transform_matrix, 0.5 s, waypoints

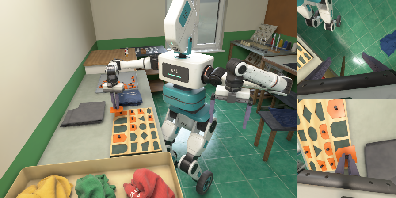R 430 -266 888, -1 0 -100, 54 -84 0, 13. L 320 430 1015, 0 0 -100, -35 94 0, 128. Base. Camera 1079 702 1529, -62 -63 -46, -70 72 -4
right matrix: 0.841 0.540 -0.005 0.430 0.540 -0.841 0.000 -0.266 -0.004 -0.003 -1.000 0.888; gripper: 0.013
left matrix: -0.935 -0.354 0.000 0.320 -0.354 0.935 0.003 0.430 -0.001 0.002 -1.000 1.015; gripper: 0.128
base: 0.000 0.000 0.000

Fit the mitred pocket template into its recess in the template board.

right matrix: 0.860 0.510 0.001 0.489 0.510 -0.860 -0.001 -0.172 0.001 0.001 -1.000 0.846; gripper: 0.007
left matrix: -0.935 -0.354 0.000 0.320 -0.354 0.935 0.001 0.430 0.000 0.001 -1.000 1.015
